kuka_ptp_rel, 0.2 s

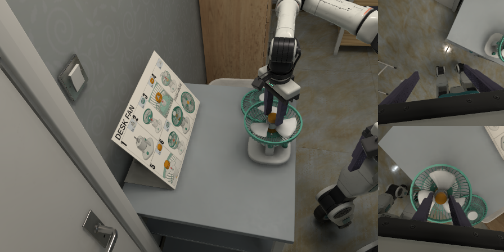R joints 107 67 -100 123 -82 91 46, 369 -285 177, 0 0 -100, 16 -99 0, 45. L joints 116 30 -84 107 118 -101 81, 361 94 326, 0 0 -100, 0 -100 0, 128. Torso joints 347. Base. Camera 754 259 926, -13 -63 -76, -94 33 -12

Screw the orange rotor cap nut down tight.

R: PTP_REL {A1 -1.49, A2 0.19, A3 1.78, A4 0.19, A5 -0.35, A6 0.60, A7 -22.78}
L: PTP_REL {A1 0.00, A2 0.02, A3 0.01, A4 0.05, A5 0.00, A6 0.01, A7 0.03}
